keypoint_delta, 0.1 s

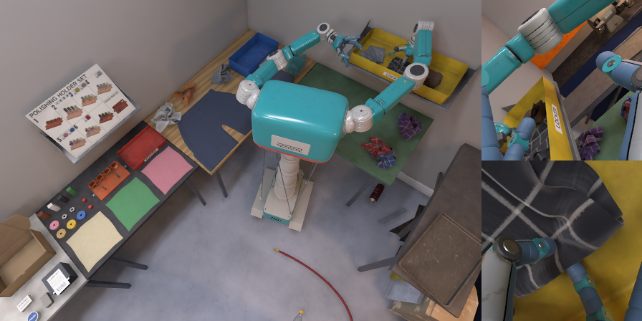R 833 1148 1168, 5 100 3, 64 -6 76, 17, tips 0 -16 123, 92 0 112, 0 14 124, -94 0 111. L 503 1007 1106, 61 1 -79, -79 0 -61, 79, tips 0 46 124, 90 0 114, 0 -46 123, -95 0 110. Base. Camera 2350, -7 89 45, 100 8 0

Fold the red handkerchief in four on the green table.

R500499499498500496506499507t500498500i504500497m500504499r498500498 L500500500t500500500i504500496m500500500r498500498 B500500500
